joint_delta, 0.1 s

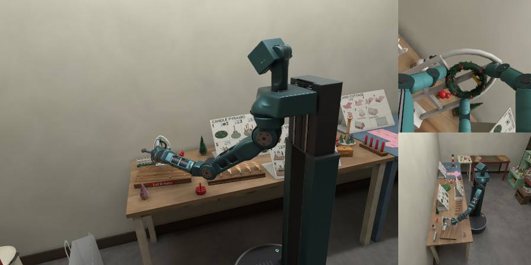R joints 36 46 58 -39 -45 103, 531 -551 180, -16 -99 0, -81 13 57, 67, tips 0 -41 152, 39 22 153, -35 20 152. Torso joints 506. Base. Camera 472 854 783, -12 -92 -36, -98 17 -10

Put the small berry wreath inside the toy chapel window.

R500500497500500501502t500498500i501501500m499501500 B500500500
